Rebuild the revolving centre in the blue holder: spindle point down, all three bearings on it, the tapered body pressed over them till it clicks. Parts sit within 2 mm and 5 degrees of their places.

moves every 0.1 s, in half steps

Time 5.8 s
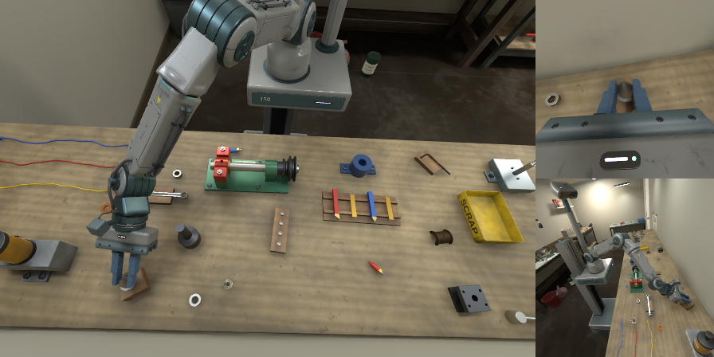C561 R429650267488555417401501514023e486562362

R500446510498506492500
R494456534497520476500
R491468559496536458500
R490480575493548444500
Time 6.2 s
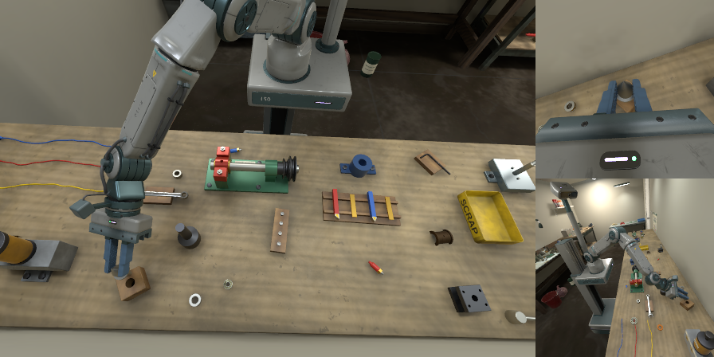C561 R428641274486555418406517528023e486552367

R490492582490554439500
R490502585490556439500
R491504587488556439500
R493506587486556440500
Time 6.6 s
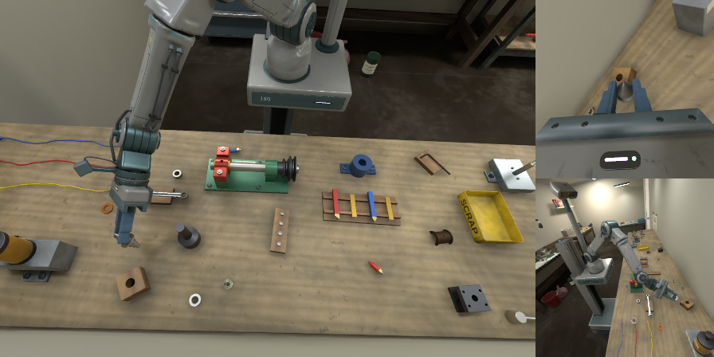C561 R426641291478557421440556557023e484542376

R495508587486556440500
R494510585484556440500
R495512587484556442500
R497514586482556442500e475476548
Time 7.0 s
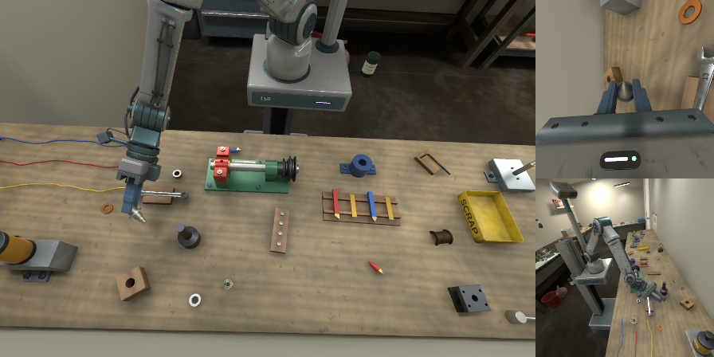C561 R425643310472559425496578563023e480535385

R499514586480558443500e475478550
R499514586479558445500
R501516586479558445500
R500516584479558445500
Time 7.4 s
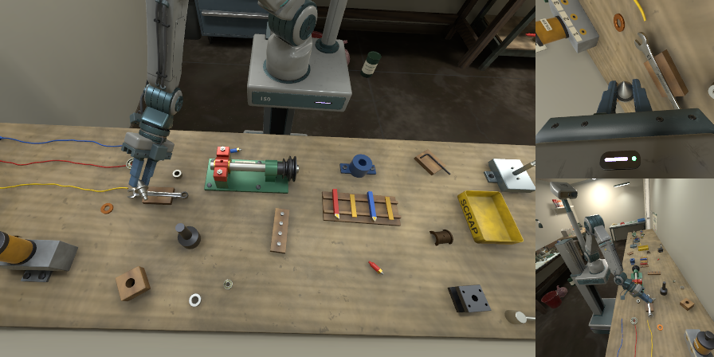C561 R424646328465561429552576540023e476531395

R500518584477558445500
R502520583475560448500
R502522583473560448500
R504524581473560448500
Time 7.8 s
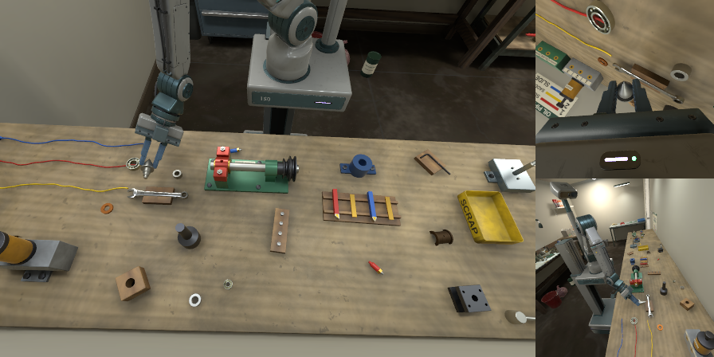C561 R425649343460564434583555503023e471530405

R504526581474560450500
R503530577472560453500
R504536571473556456500
R503540556477544466500
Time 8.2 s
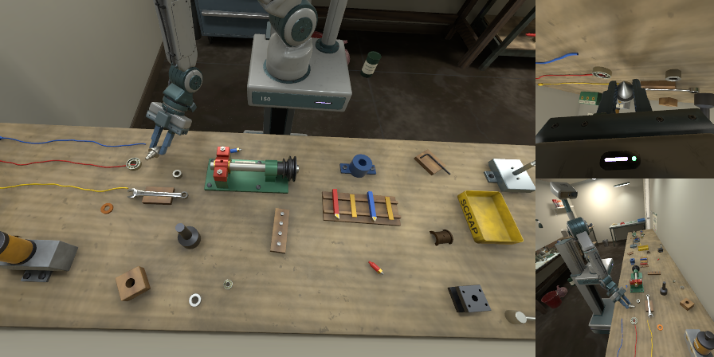C561 R425656362455566440586515452023e463532414

R502538540483532475500
R500534522491518485500e467528517
R500526510497508495500
R501516504500504498500
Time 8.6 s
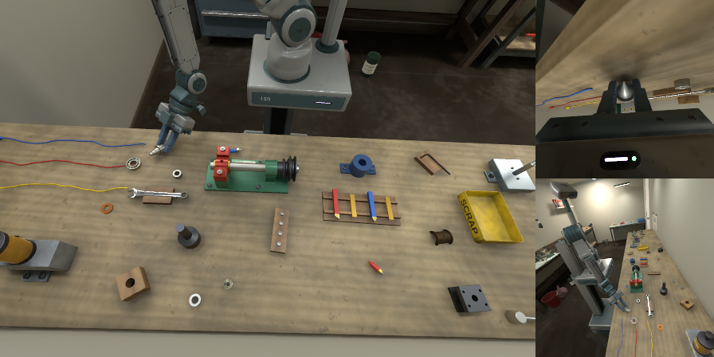C561 R426664367454567442578500438023e456538417

hold
hold
hold
R500504500502498500521
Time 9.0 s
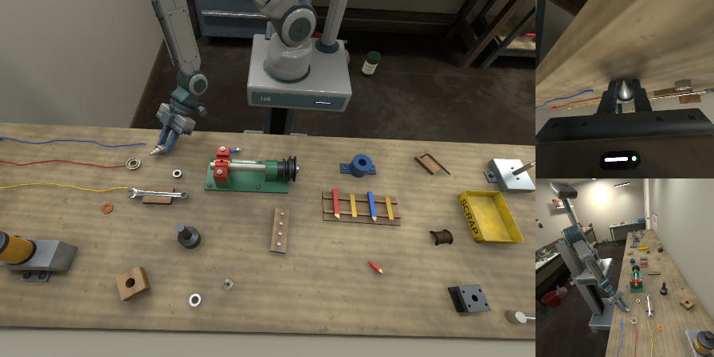C561 R426664368453567442578500437023e456538417

hold
hold
hold
hold
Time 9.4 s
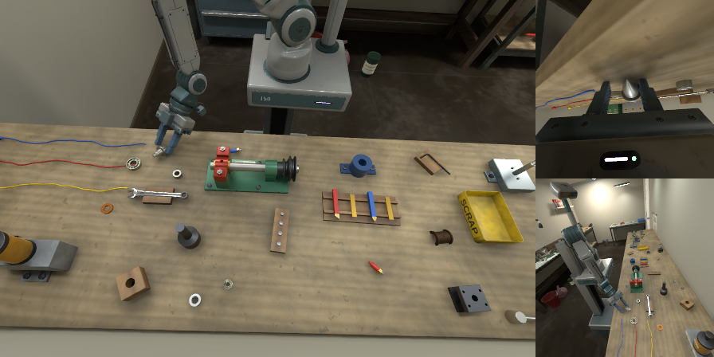C561 R425664368453567442578500437043e456538418

hold
R504482497502500500509
R502462498504496501500
R500454500516484507500
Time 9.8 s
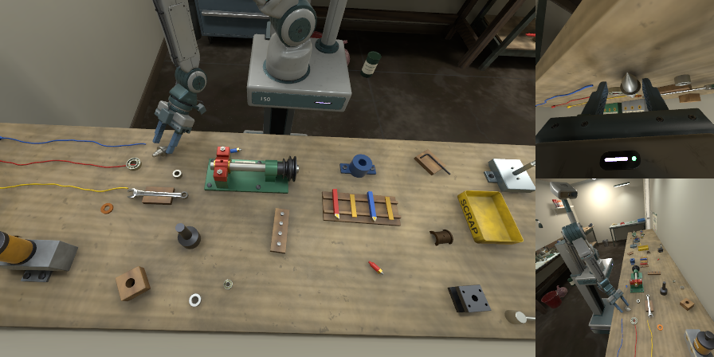C561 R426660367454567442578501438053e459534418

R499464504531470514500
R496474503545454520500
R494482501551444522500
R493488504551440520500
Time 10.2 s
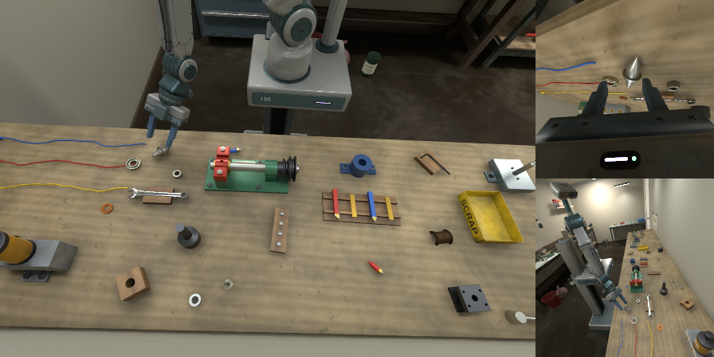C561 R425654368461577450591525468053e470526416

R494492501551438518500
R494494501548436515500
R496494499545434513500
R492498502543432510500
